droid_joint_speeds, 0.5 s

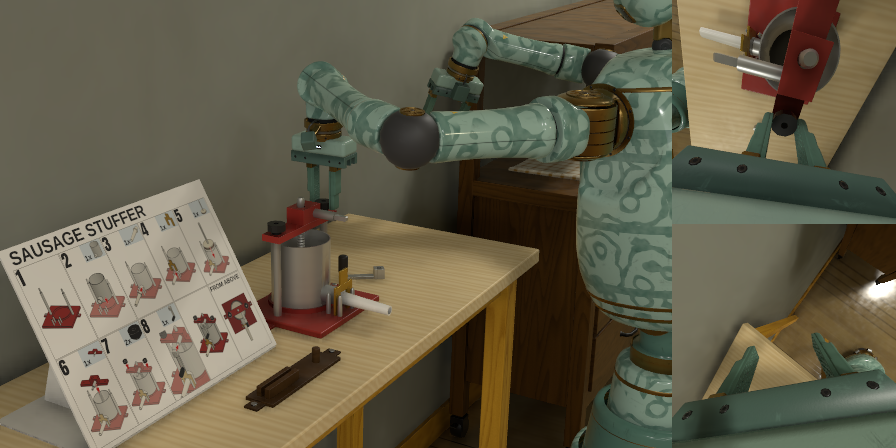R joints 93 16 -72 65 -142 104 42, 651 -94 208, 32 11 -94, -43 -87 -25, 71. L joints 98 74 -85 95 -128 118 88, 457 452 181, 0 -1 -100, 96 27 0, 30. Torso joints 334. Base. Camera -857 1685 727, 69 -66 -31, -69 -72 0

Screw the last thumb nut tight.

[0.01, 0.00, 0.00, 0.00, 0.00, 0.01, 0.00, 0.35, 0.30, 0.01, -0.36, 0.02, 0.12, -0.11, -2.13, 1.00, -0.003, 0.000, 0.000, 0.000]
